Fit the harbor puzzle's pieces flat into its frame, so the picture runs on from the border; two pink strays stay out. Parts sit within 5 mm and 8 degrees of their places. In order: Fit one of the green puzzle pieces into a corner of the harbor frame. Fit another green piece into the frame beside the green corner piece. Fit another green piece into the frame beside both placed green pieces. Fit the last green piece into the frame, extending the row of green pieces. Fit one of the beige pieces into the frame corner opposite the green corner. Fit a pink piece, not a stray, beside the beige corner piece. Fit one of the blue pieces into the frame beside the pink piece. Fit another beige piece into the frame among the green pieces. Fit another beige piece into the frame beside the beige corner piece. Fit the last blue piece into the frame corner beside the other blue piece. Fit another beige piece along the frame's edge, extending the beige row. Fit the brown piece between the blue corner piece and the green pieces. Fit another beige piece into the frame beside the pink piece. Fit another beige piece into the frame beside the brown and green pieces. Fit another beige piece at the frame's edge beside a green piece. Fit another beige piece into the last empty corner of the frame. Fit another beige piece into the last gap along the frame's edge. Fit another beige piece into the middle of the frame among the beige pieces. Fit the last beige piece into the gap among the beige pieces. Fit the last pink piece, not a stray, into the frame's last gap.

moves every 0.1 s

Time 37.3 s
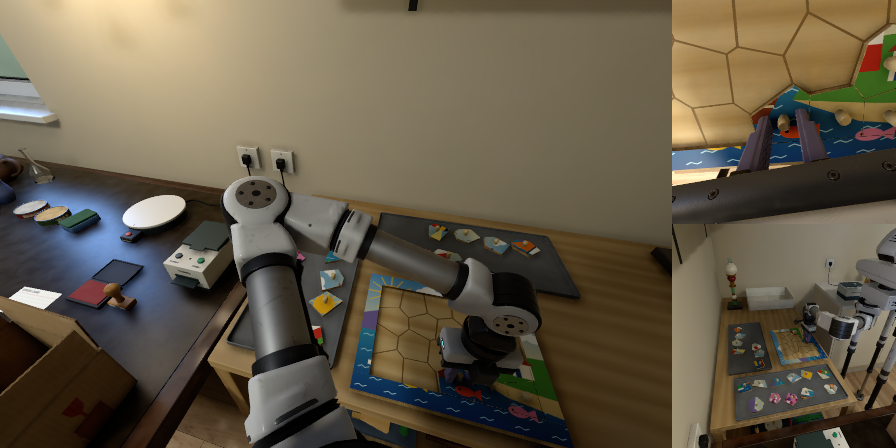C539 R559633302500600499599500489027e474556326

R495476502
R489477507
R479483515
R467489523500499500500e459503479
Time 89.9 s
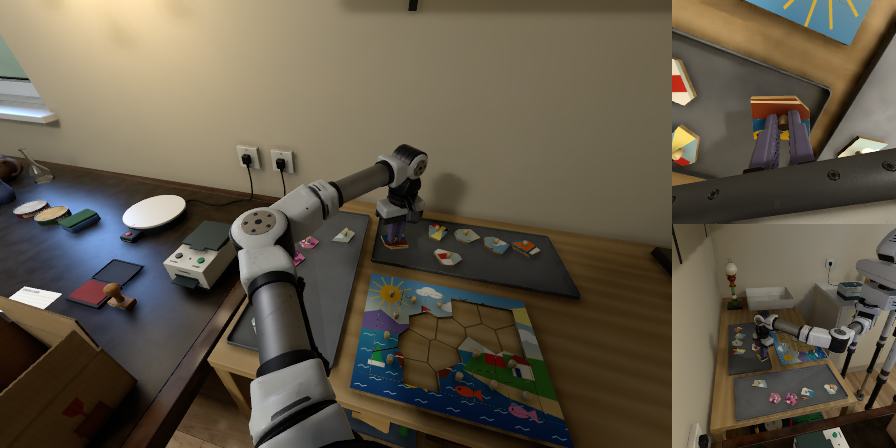C539 R542624385500600501408500462011e473572328

R502495459499459500500
R503496455499455500500
R503497452499453500500
R503497452500453500500
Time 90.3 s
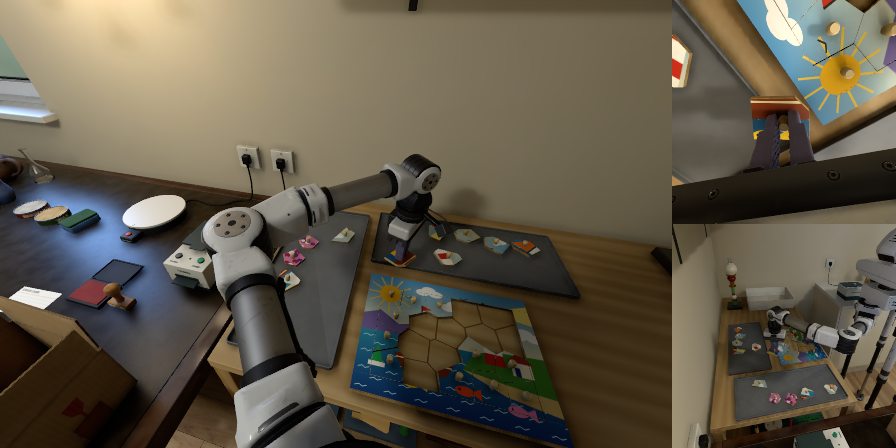C539 R543622367499600500447500415011e465569325

R502498452500452499500
R502498452500452499500e486494491
R502500452499452499500
R502501452499453500500
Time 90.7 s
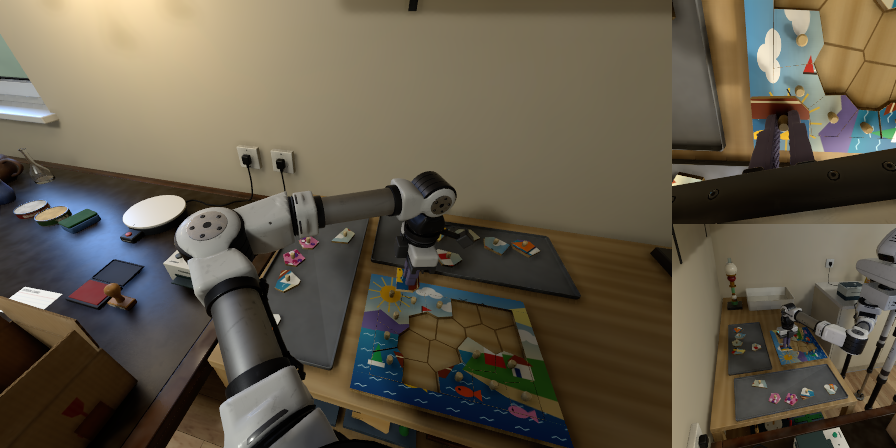C539 R544622348500600500510500401011e458566320

R501501452499452500500
R500502452499452500500
R499503453500452500500
R500504453500452500500
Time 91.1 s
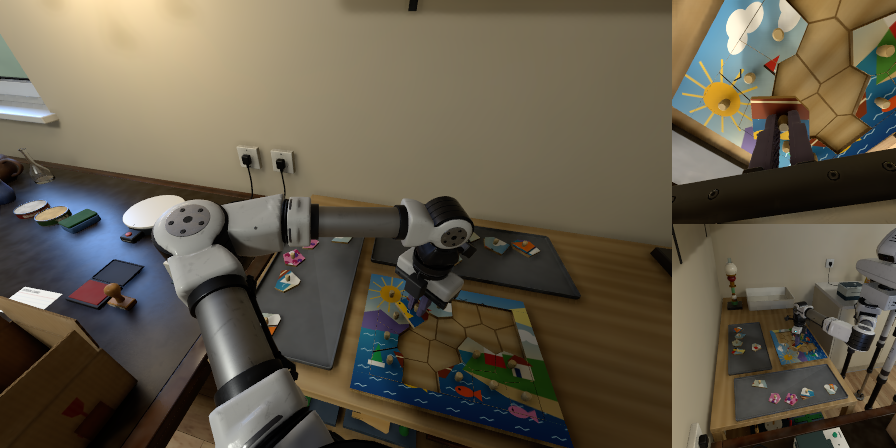C539 R544623328500600500569501428011e455561317

R500504452500452500500
R499504453499453499500e498487494
R498504459499459499500e500489495
R498505466499465500500e501490497
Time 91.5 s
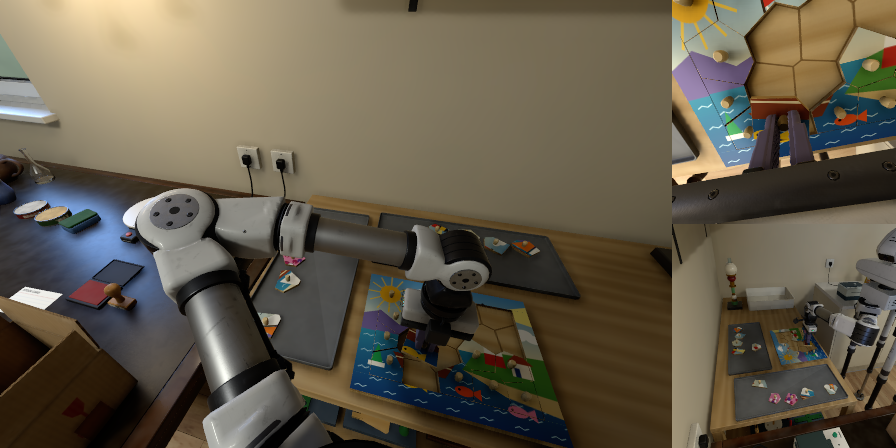C539 R544624311500600500598500480011e454555315

R499512476500475500500
R500519484500484500500
R500515493500492500500
R500507498
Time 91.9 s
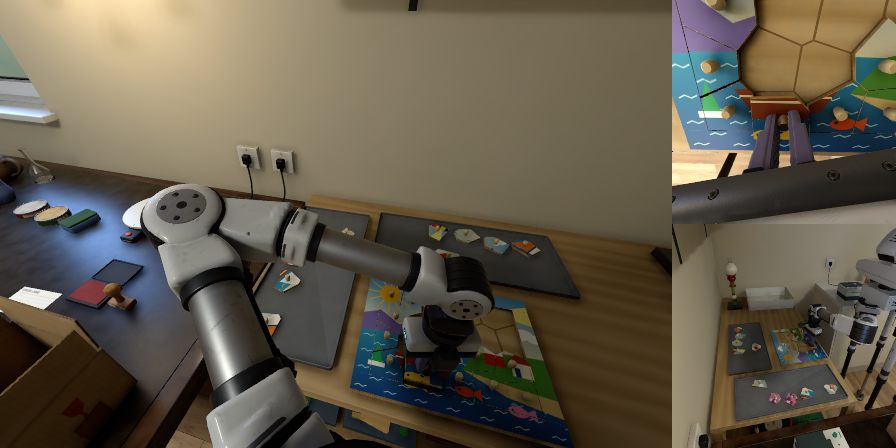C539 R544630305500600500600500500011e456553315

hold
hold
hold
R500507500
R500513500
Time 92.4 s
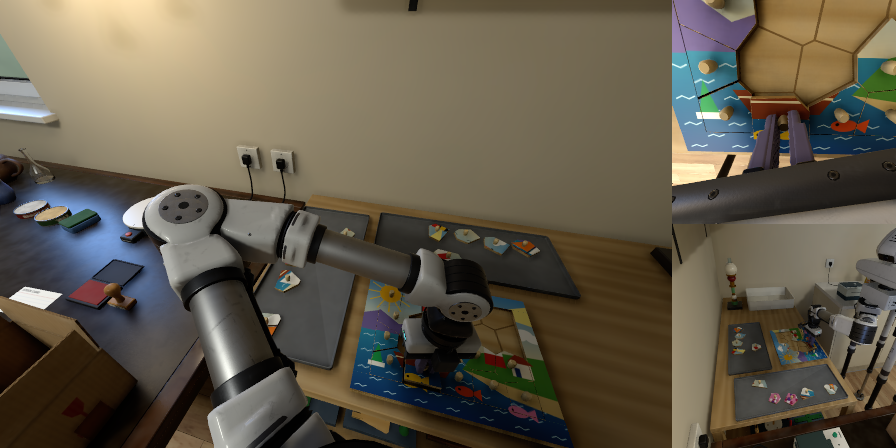C539 R544632305500600500600500500011e456554315

R499513499
R499508499
hold
hold
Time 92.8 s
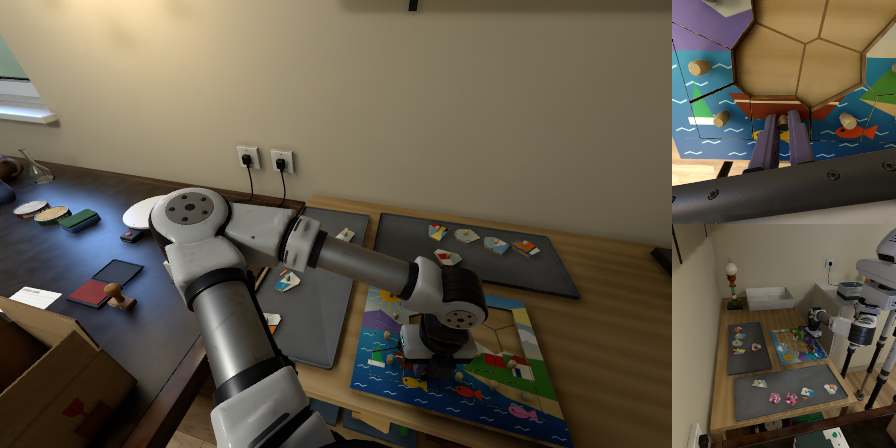C539 R543635305500600500600500500011e456555316

hold
R500500500500500500516
hold
hold
hold
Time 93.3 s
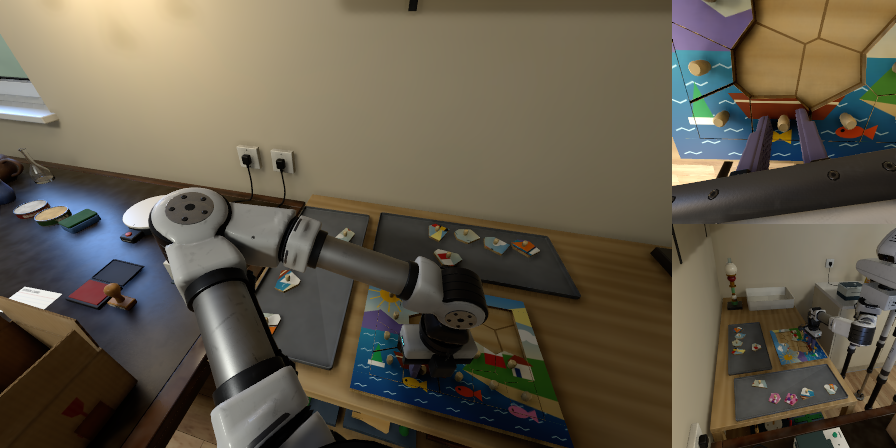C539 R543635305500600500600500500027e456555316

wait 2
R500494500
R500484500
R495477503
R488477509500501500500
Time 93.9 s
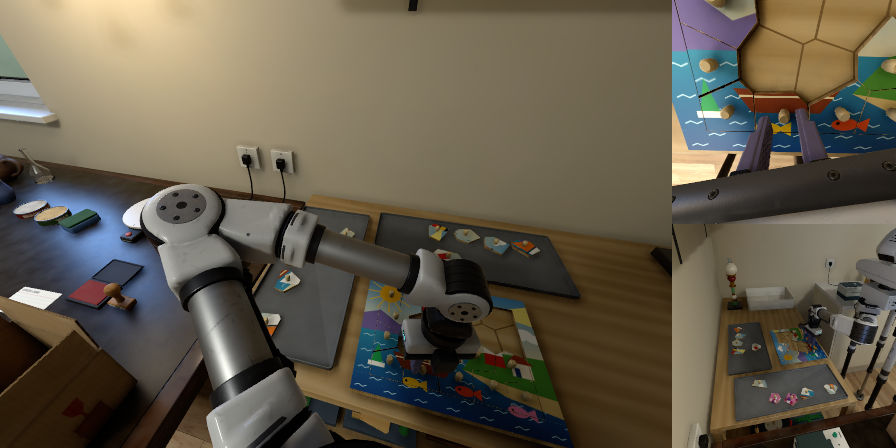C539 R543629305500600500600500500027e455553314

R476483518
R465489528499501500500
R453493534499501500500
R445495536500502500500
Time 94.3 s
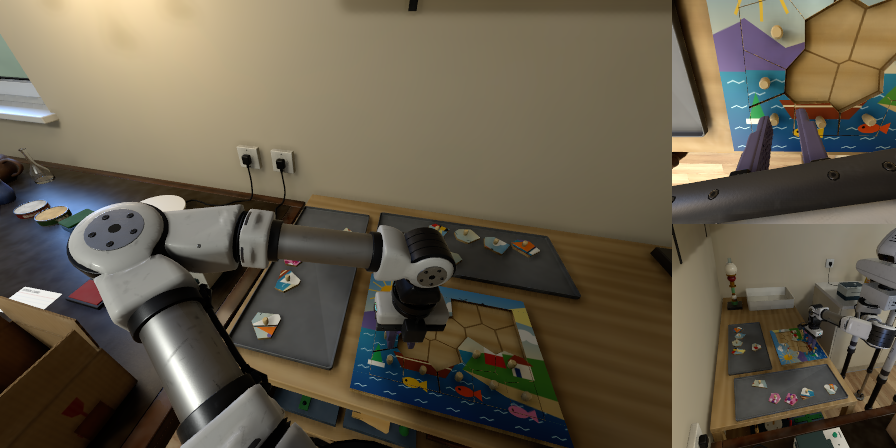C539 R530624315500600499600500499027e441554302

R439496534e459514452
R436497530500502500500
R434499525
R432501521501502501500
